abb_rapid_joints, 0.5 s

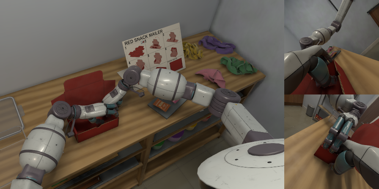R joints 89 32 -69 80 92 -64 -51, 791 -45 23, 7 -2 -100, 4 100 -1, 4, tips 22 54 151, 30 77 153, 6 79 152. L joints 81 37 -63 83 124 -59 -81, 739 9 67, 5 -50 -86, 18 85 -49, 60, tips 21 -26 153, 29 -106 154, 5 -105 154. Torso joints 459. Base. Camera 115 306 1034, 52 -41 -75, -53 -84 10
T_ROB_R: MoveAbsJ [89.0,32.0,-69.3,79.8,91.9,-64.3,-51.1], vmax, fine, tool0;
T_ROB_R: g_MoveTo 3.9;
T_ROB_R: Set_thumb [21.7,53.6,150.7];
T_ROB_R: Set_index [30.0,77.2,152.7];
T_ROB_R: Set_middle [6.0,78.6,152.0];
T_ROB_L: MoveAbsJ [81.0,36.6,-62.6,82.8,124.2,-58.9,-81.2], vmax, fine, tool0;
T_ROB_L: g_MoveTo 59.8;
T_ROB_L: Set_thumb [21.4,-25.6,152.5];
T_ROB_L: Set_index [29.2,-106.3,153.8];
T_ROB_L: Set_middle [4.8,-105.3,153.8];
Set_torso [459.3];
Set_base [0.0,0.0,0.0];

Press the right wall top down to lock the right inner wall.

T_ROB_R: MoveAbsJ [88.9,31.7,-69.5,79.3,91.6,-64.2,-51.3], vmax, fine, tool0;
T_ROB_R: g_MoveTo 0.0;
T_ROB_R: Set_thumb [24.9,75.6,141.0];
T_ROB_R: Set_index [29.5,63.3,148.2];
T_ROB_R: Set_middle [6.1,74.3,150.6];
T_ROB_L: MoveAbsJ [90.4,38.5,-68.9,90.5,115.1,-57.9,-65.7], vmax, fine, tool0;
T_ROB_L: g_MoveTo 48.1;
T_ROB_L: Set_thumb [21.4,-28.7,152.5];
T_ROB_L: Set_index [29.3,-97.5,154.1];
T_ROB_L: Set_middle [5.8,-96.2,154.1];
Set_base [0.0,-0.1,0.0];
